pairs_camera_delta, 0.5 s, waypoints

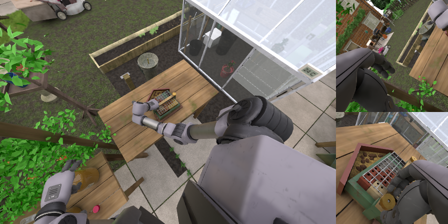R -121 -36 912, 0 36 93, 68 -69 27, 38, tips 14 20 124, 23 74 125, 5 73 125, -11 40 65, -27 38 59. L -377 259 470, -29 17 94, 18 98 -12, 72, tips 15 -4 124, 24 -90 126, 5 -90 125, -11 -40 66, -27 -38 59. Base. Head -60 69. Camera 954, 0 -36 -93

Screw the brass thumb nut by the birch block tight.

R: position x=+11 y=-18 z=-22 rotation rx=+0.5 ry=-1.1 rz=-2.8 grip=+8 thumb thumb_x=+1 thumb_y=-5 thumb_z=+0 index index_x=+0 index_y=+5 index_z=+0 middle middle_x=+0 middle_y=+6 middle_z=+0 ring ring_x=+0 ring_y=+0 ring_z=+1 little little_x=+0 little_y=+0 little_z=+1 | L: grip=-1 thumb thumb_x=+0 thumb_y=+0 thumb_z=+0 index index_x=+0 index_y=+0 index_z=+0 middle middle_x=+0 middle_y=+0 middle_z=+0 ring ring_x=+0 ring_y=+0 ring_z=+0 little little_x=+0 little_y=+0 little_z=+0
